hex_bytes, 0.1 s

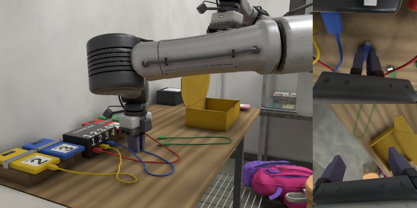R 214 16 977, -19 97 -13, -57 0 82, 94. L -64 317 842, 0 100 0, 60 0 80, 11. Base. Camera 330, 0 21 98, 100 1 0

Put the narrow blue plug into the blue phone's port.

8008008008008008000008007FF7B4800800800FF6800800800
